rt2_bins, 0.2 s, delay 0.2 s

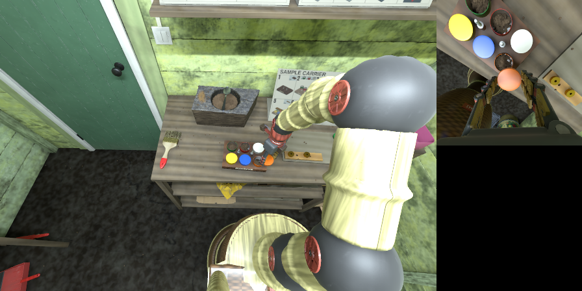R 450 -34 909, 0 -2 -100, 63 -78 1, 59. Base. Head 2 60. Camera 43 194 1719, 50 1 -86, 3 -100 0

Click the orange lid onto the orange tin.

0 128 128 128 128 128 128 168 128 128 128 128 128
